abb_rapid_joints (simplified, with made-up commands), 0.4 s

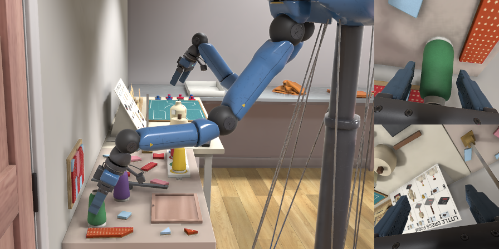R joints 10 32 106 3 -110 -4, 642 -300 324, 48 -4 -88, 7 100 0, 94. L joints 43 33 57 11 -66 -27, 566 621 68, 41 14 -90, -33 95 0, 72. Torso joints 732. Base. Camera -121 1815 646, 31 -92 -23, -95 -32 2
T_ROB_R: MoveAbsJ [9.6,31.9,106.4,2.7,-109.9,-3.8], v10, fine, tool0;
T_ROB_R: g_MoveTo 94.0;
T_ROB_L: MoveAbsJ [43.4,32.5,56.8,11.2,-65.9,-26.9], v10, fine, tool0;
T_ROB_L: g_MoveTo 71.8;
Set_torso [731.7];
Set_base [0.0,0.0,0.0];

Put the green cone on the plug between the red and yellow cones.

T_ROB_R: MoveAbsJ [9.6,31.9,106.5,2.7,-109.9,-3.8], v10, fine, tool0;
T_ROB_L: MoveAbsJ [43.4,32.3,57.1,11.2,-66.0,-26.8], v10, fine, tool0;
T_ROB_L: g_MoveTo 31.8;
Set_base [-0.1,0.0,0.0];
